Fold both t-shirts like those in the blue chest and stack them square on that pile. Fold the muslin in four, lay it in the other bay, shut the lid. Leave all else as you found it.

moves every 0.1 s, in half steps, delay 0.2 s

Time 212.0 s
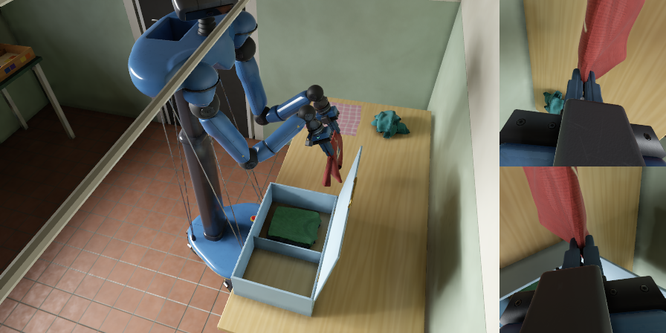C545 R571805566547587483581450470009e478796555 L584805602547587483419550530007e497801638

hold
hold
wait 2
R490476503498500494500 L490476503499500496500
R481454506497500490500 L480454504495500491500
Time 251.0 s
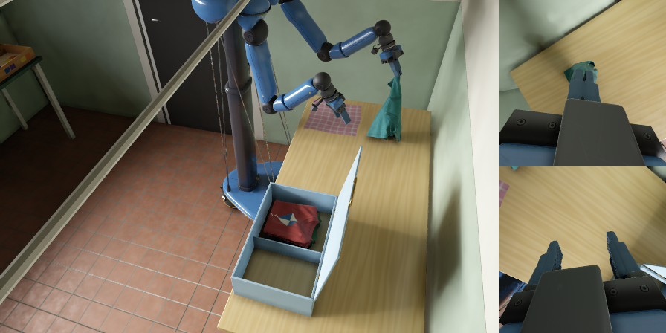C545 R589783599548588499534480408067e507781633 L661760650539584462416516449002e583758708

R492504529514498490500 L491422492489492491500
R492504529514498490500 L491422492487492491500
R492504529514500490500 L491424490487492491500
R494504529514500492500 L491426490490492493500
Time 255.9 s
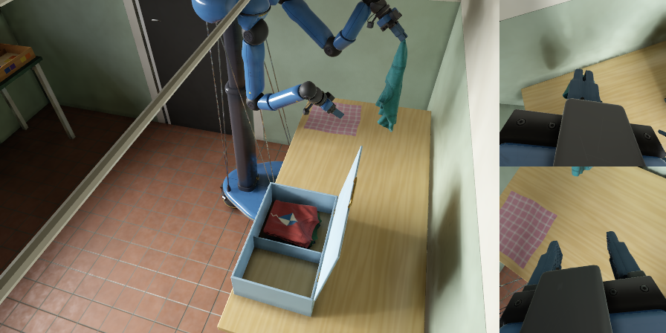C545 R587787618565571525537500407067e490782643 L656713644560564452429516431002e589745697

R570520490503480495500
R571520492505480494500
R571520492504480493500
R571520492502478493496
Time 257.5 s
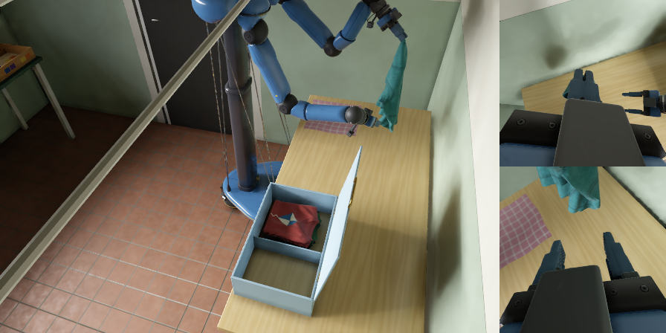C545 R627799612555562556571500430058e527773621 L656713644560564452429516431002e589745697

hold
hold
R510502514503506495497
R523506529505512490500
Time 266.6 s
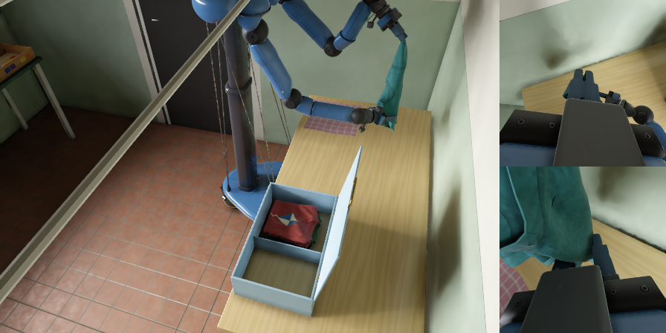C545 R657810634583538541545500411029e532773630 L656713644560564452429515431002e589745697

hold
R498500501500500500490
R498500501500500500490
R500498500500500500497
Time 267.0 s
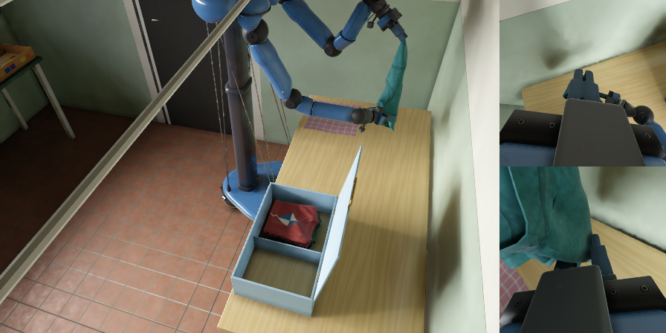C545 R657810634583538541545500411024e532773630 L656713644560564452429515431002e589745697

hold
hold
hold
R498500501500500500494
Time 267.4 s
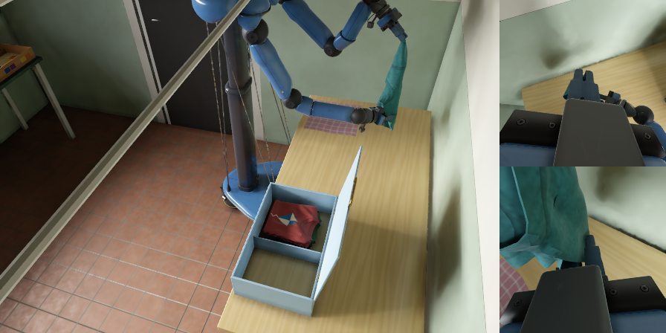C545 R657810634583538541545500411011e532773630 L656713644560564452429515431002e589745697

R498500501500500500494
hold
hold
hold
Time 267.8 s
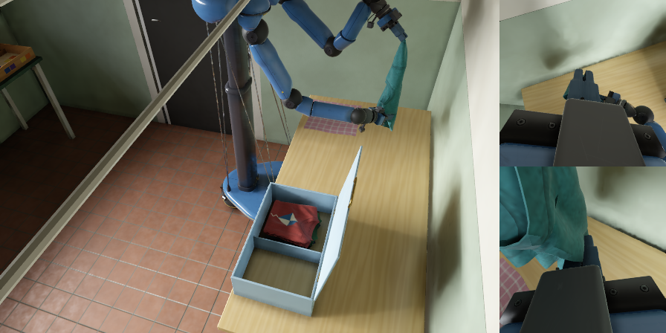C545 R657810634583538541545500411007e532773630 L656713644560564452429515431002e589745697

hold
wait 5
R487486485492500500500 L500506513505504496500
R474474470484500501500 L499514523512510492500
R466468464479500500500 L496518528514512492500
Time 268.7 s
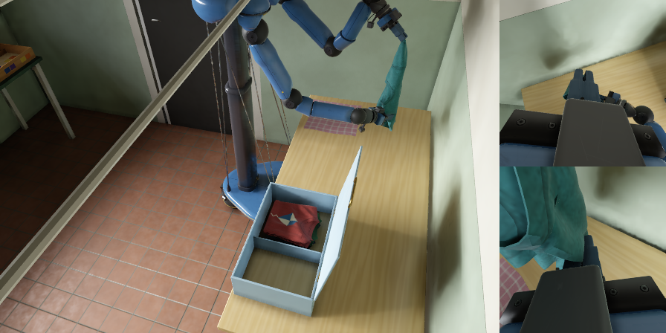C545 R656809633583539541545498411007e531773630 L656714645560564453428517433002e589745697

R465464465477500500500 L493518531516512491500
R463462465477500500500 L493520533516514489500
R463460461477500500500 L495522533517514489500
R463456461475500501500 L493526533517514489500
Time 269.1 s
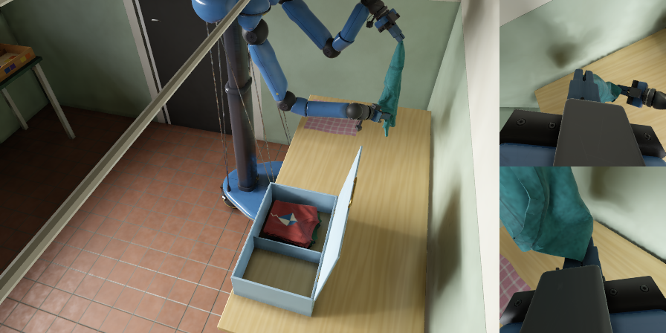C545 R649803626582545534545485412007e525776631 L655717651560565454424529441002e589748700

R460454464473500502500 L491528534520516490500
R460450464473500502500 L491528534520516490500
R459448466473500502500 L490528536520516490500
R460446470471500502500 L488530537522516489500
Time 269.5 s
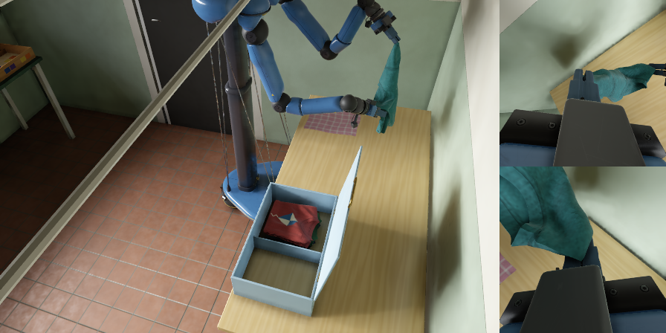C545 R639791616582552524545467417007e518778631 L653724659560567457421544458002e586755706

R460444472471500502500 L485534536524516491500
R461442474468498505500 L485536536525514493500
R462442478465496508500 L485536536525514493500
R463440480463494509500 L485536536524514491500
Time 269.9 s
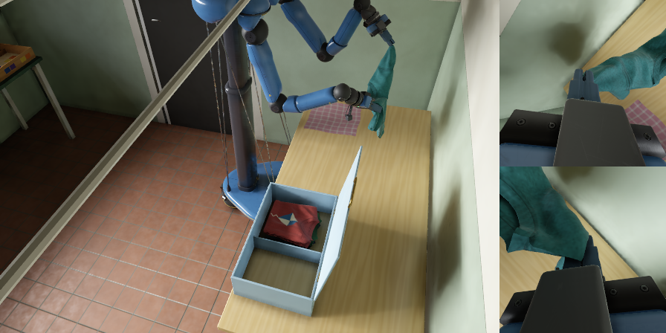C545 R631781610581558513546452425007e516779632 L651731666560569460420554474002e583759710

R463440480463494509500 L484536536522514491500
R463438482465496508500 L483536534523514493500
R464438485467496508500 L482536532523514493500
R465440487467494508500 L482536530523514493500
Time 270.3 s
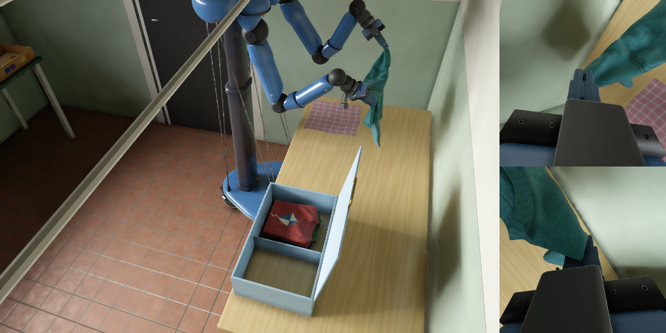C545 R622768605576565499552437442007e518778631 L648739674561572467422563493002e577765714

R467442489467494510500 L481534528521512494500
R470442490471496508500 L483532526519512494500
R473444493473496506500 L485532525519512494500
R476448495473496506500 L485530525517510493500
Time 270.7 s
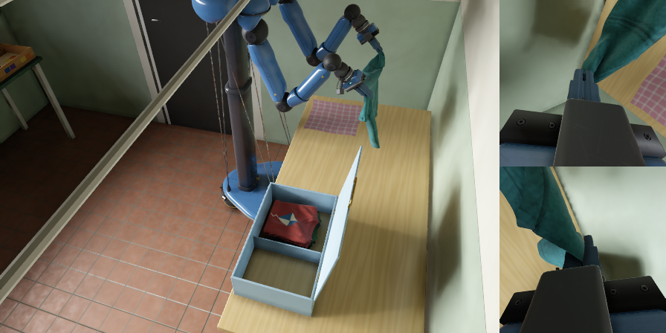C545 R614753602572567483559428463007e525776629 L643748681562574473426566514002e569771720

R478454496477498507500 L485528521515508494500
R485472500487500504500 L491516513510506497500
hold
R499500498
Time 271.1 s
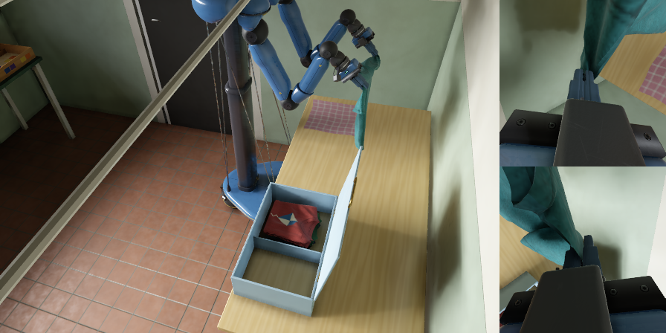C545 R609744602570567474562426476007e530774629 L641753686563574477430567525002e564774723

L499500498
hold
hold
hold
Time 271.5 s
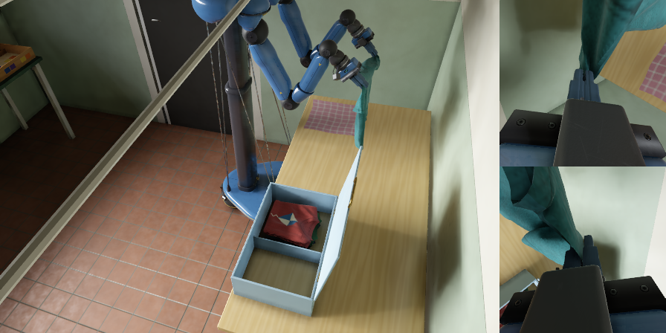C545 R609744602569567473563426476007e530774629 L641753686563574477430567526002e563774723

hold
hold
hold
hold
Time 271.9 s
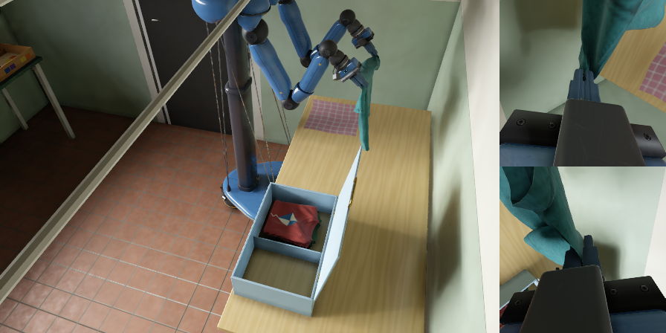C545 R609744602570567473562426476007e530774629 L640753686563574477430567526002e563774723

hold
hold
hold
hold
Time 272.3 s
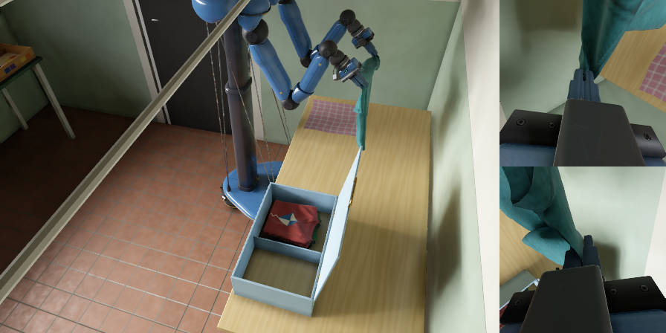C545 R609744602569567473562426476007e530774629 L641753686563574477430567526002e563774723

hold
hold
hold
hold
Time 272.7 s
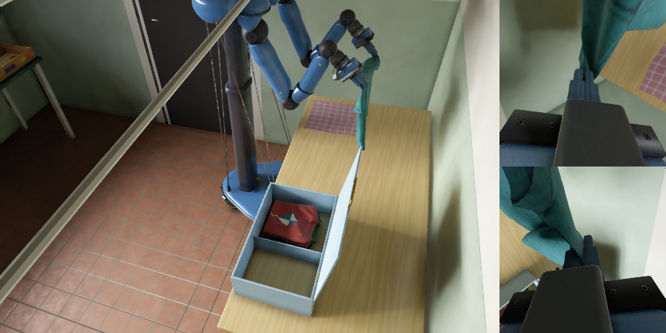C545 R609744602570567473562426476007e530774629 L640753686563574477430567526002e563774723

hold
hold
hold
hold
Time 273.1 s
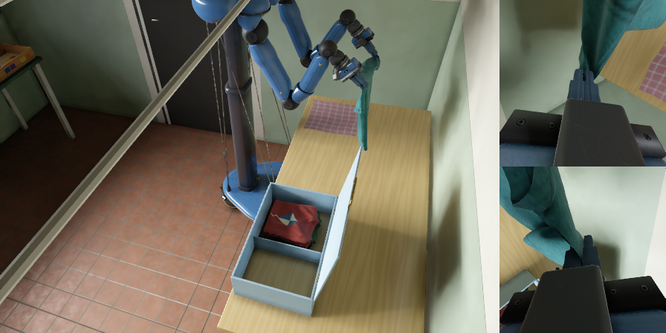C545 R609744602570567473562426476007e530774629 L641753686563574477430567526002e563774723

hold
hold
hold
hold
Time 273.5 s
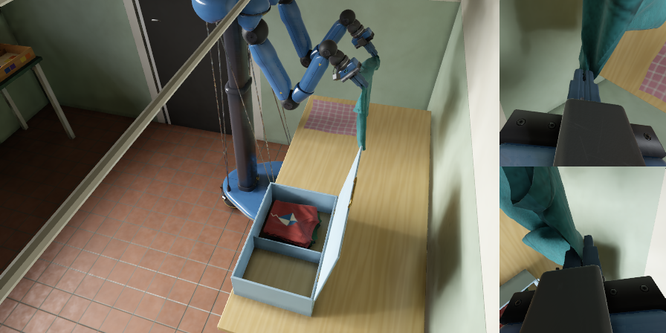C545 R609744602570567473562426476007e530774629 L641753686563574477430567526002e563774723

hold
hold
hold
hold
hold
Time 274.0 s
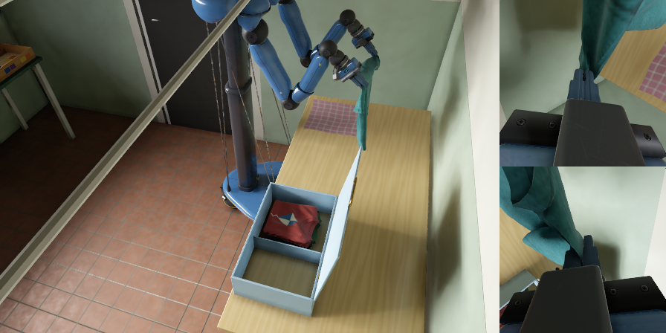C545 R609744602570567473562426476007e530774629 L641753686563574477430567526002e563774723

hold
B495498500
B488494500
B480489500
B473486501
B466483501
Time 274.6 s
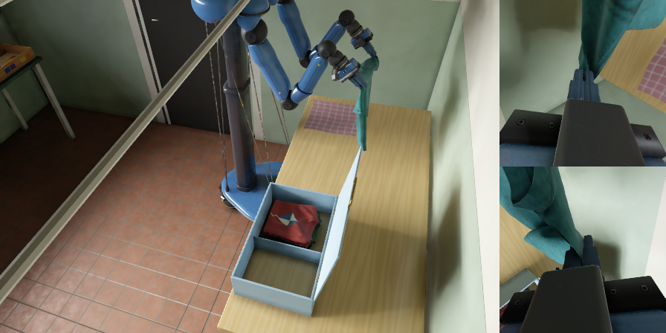C545 R607744601569567473563426476007e528774629 L638754686562575477430566526002e561774723

B460480501
B456477501
B452475501
B450474501
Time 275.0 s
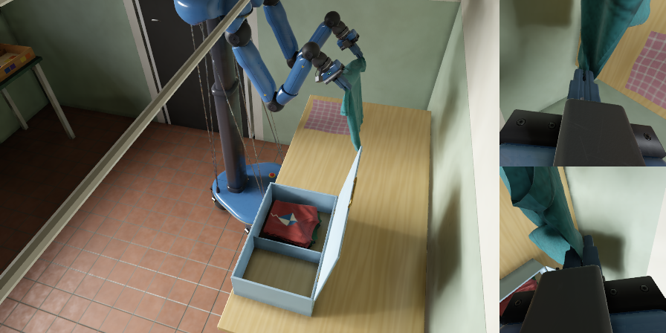C545 R588744599570567474563426477007e512774627 L619753684563574477430567526002e545774721

B448473501
B448473501
B448474500
B450475500
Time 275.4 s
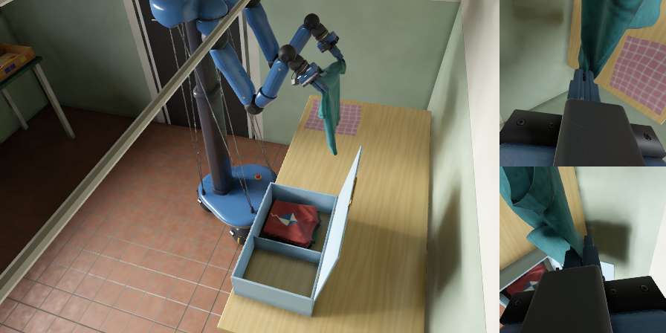C545 R563744597570567474563426477007e487774624 L594754681563575477430567525002e520774719

B453476501
B458478501
B463481501
B469484501
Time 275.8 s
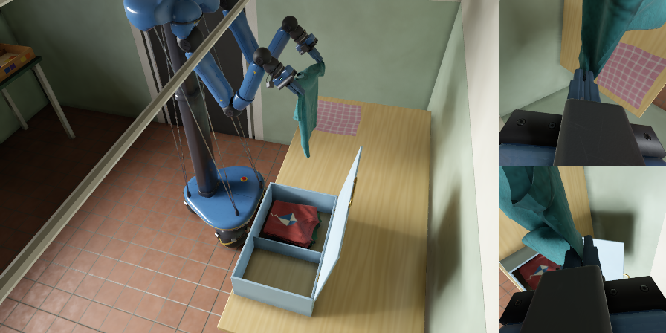C545 R538743594570567474562425477007e462774622 L569753679563574477430567525002e495774716

B475487501
B482491500
B490495500
hold
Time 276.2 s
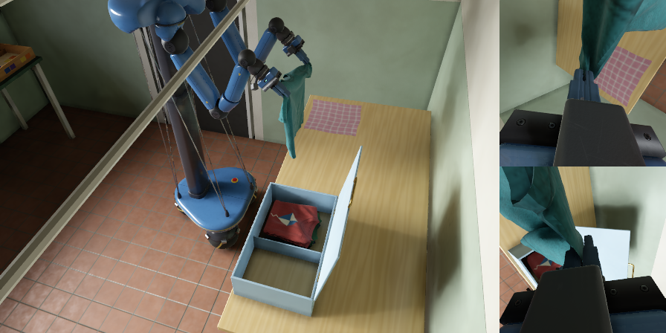C545 R524743592570567474563425477007e447774620 L554753677563574477430567525002e479774714

hold
hold
hold
hold
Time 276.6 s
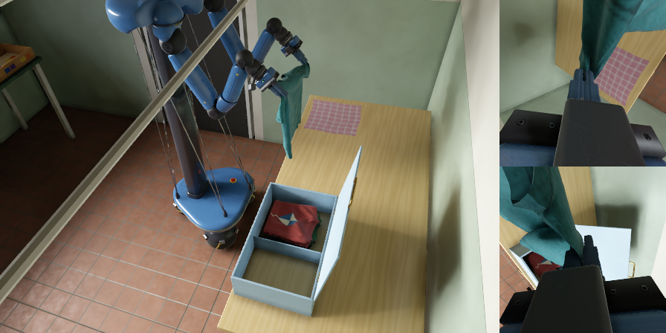C545 R523744592570567474563426477007e444774619 L553753677563574477430567525002e476774714

hold
hold
hold
hold
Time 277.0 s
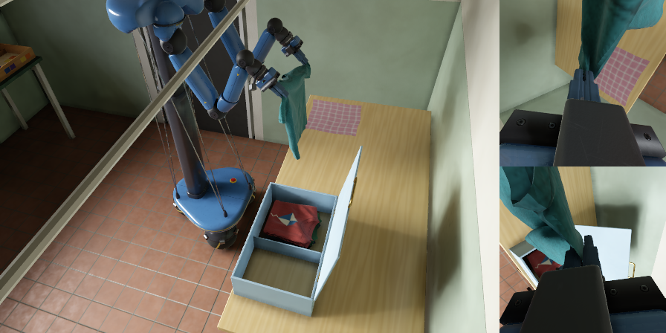C545 R523743592570567474563426477007e444774619 L553753677563574477430567525002e476774714

hold
hold
hold
hold
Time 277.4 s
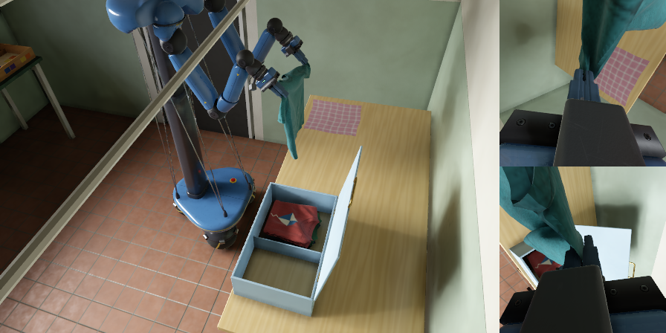C545 R523744592570567474563426477007e444774619 L554754677563574477430567525002e476774714

R498502501 L498502501
R500514500e500516500 L500514500e500516500
R500530500e502532499 L500530500e502532499
R500542500e498542501 L500542500e498542501
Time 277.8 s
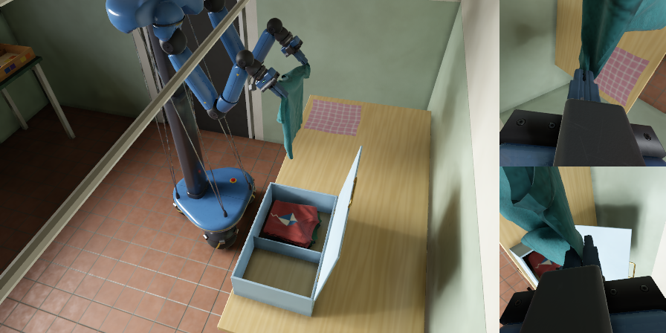C545 R523745592570567474563426477007e443775619 L553755677563574477430567525002e476776714

R502550499e490544503 L502550499e491544505
R500546500e492542502 L500548500e493542504
R498538501e498540501 L498538501e498540501
R498536501e502538499 L498534501e502538499
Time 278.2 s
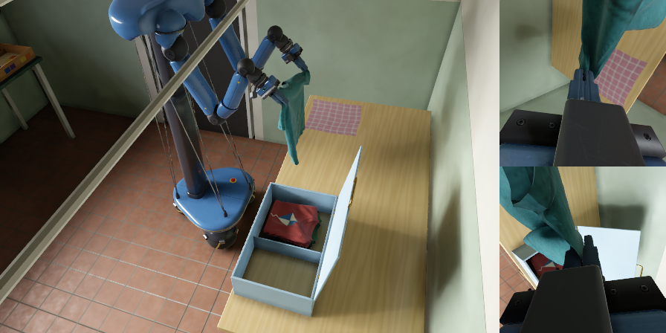C545 R523755592570567474563426477007e442782620 L554765677563575477430567525002e475783714

R498538501e502540499 L500536500e502540499
R498538501e502540499 L500538500e502540499
R500538500e502540499 L500540500e500540500
R500540500e500540500 L500540500e500540500
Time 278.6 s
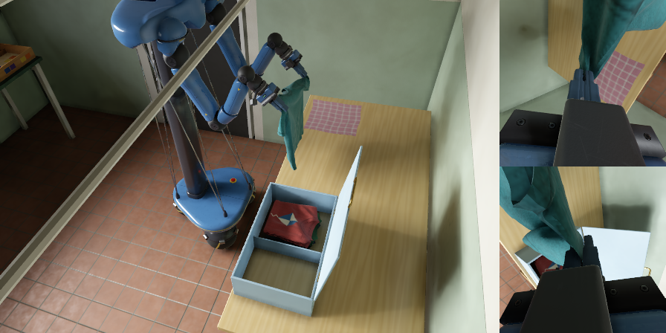C545 R523763592570567474563426477007e442791620 L553773677563574477430567525002e475792714

R500536500e504538499 L501536502e504538499
R498526501e513534496 L499524502e511534495
L498510501
L500502500
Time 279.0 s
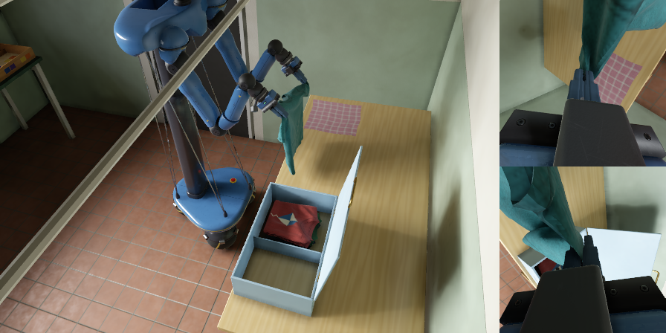C545 R523772592570567474563426477007e442800620 L553781677563575477430567525002e475801714

hold
hold
hold
hold
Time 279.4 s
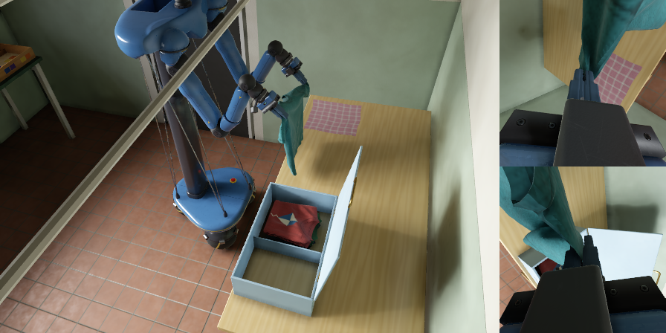C545 R523772592570567474563426477007e444802619 L553782677563574477430567525002e476803714

hold
hold
hold
hold
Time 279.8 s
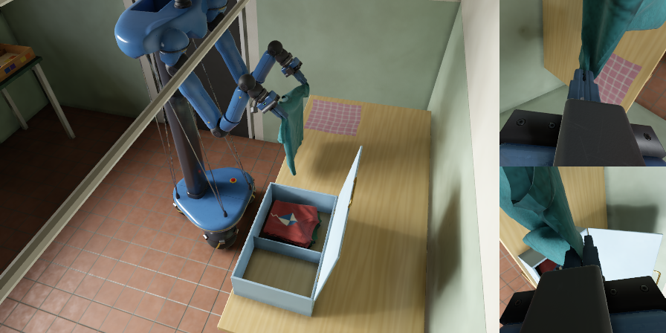C545 R523772592570567474563426477007e444802619 L553782677563574477430567525002e476803714

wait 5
R507514496501500504500 L508512498501502502500
R516528491502500506500 L515526495501502504500
R522534489502500508500 L522532496503502503500
R522536491504502507500 L524532495503502503500
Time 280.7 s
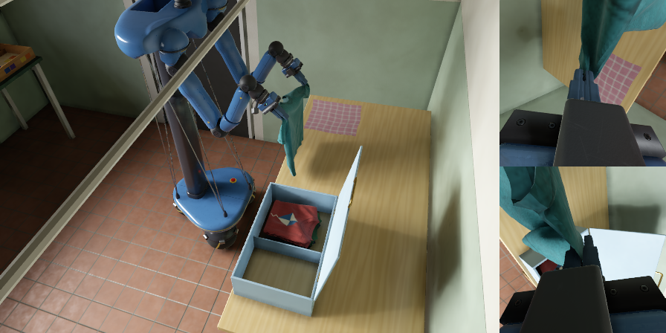C545 R524774592569568474564427477007e444802619 L554784676562575477429566526002e476803714

R526536490504502505500 L525532493
R528538488502500506500 L524532491
R528536488 L526534490501500502500
R530536487501500502500 L531534491
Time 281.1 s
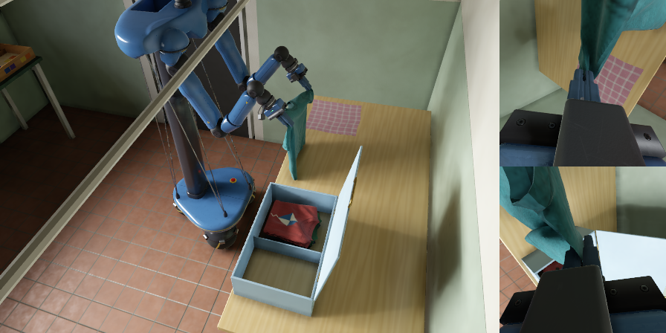C545 R530783589565572476567431474007e444802619 L560791675560577478428564527002e476803715

R534540488501500504500 L533534490
R536540487501500504500 L533536490500500500500
R536540487 L535538490501500502500
R535540485501500502500 L536536487
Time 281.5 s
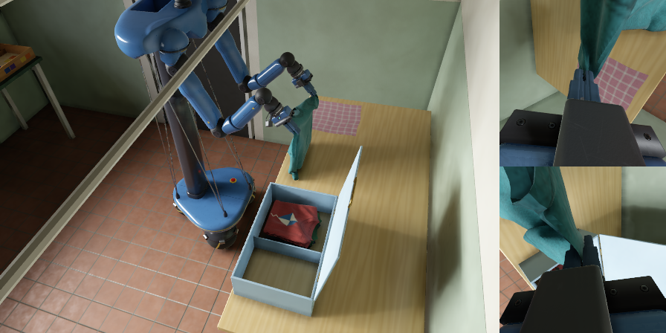C545 R537791587563574476570433474007e444802619 L567799672559578478427563527002e476803715

R537540485501500504500 L536536487
R537540485501500504500 L536536487501500502500
R539540484501500504500 L538534487
R539538484 L540534486
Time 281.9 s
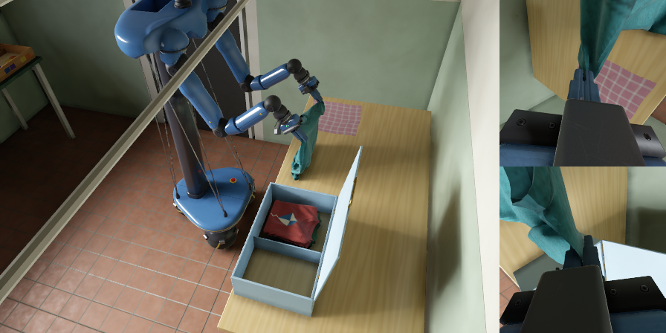C545 R545801583561576477571435473007e446801618 L575808670558579478426562528002e479802714

R540536486502500501500 L540532486502500499500
R540536486503500503500 L538532487502500501500
R539532484501500504500 L536528487
R537532485 L536528487
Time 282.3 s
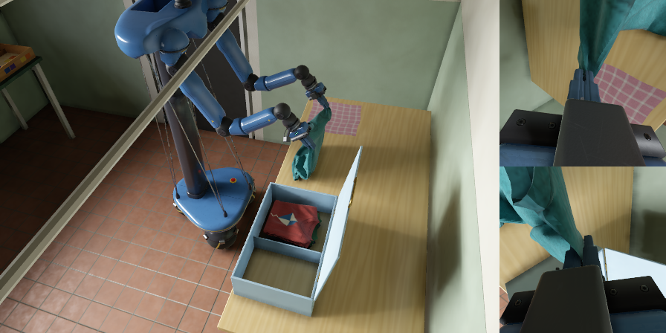C545 R554810580559578478573437472007e450798616 L584815666557579479426561528002e483799712

R537530485501500502500 L538526487501500502500
R538528487501500504500 L536524487
R536526487 L534522488
R534524488501500502500 L534522488
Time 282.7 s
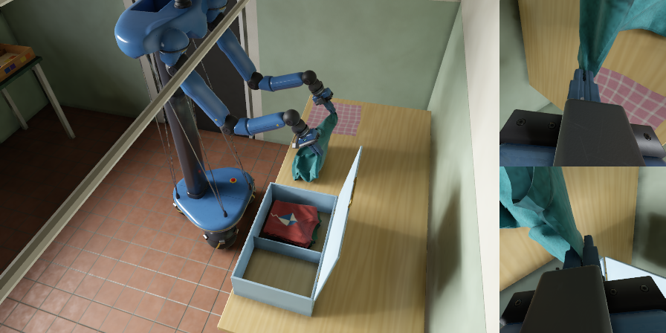C545 R563817576557579478574439472007e457794614 L592822663556580479425560528002e489795710

R531520487 L532518488501500502500
R528518490501500502500 L526514490
R515510495 L515508495
hold
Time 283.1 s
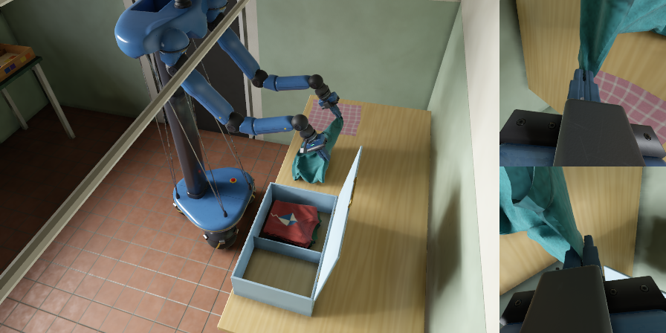C545 R571822573555581479575441471007e463789612 L600827660555581479424559528002e495791707

R498498501
hold
hold
hold
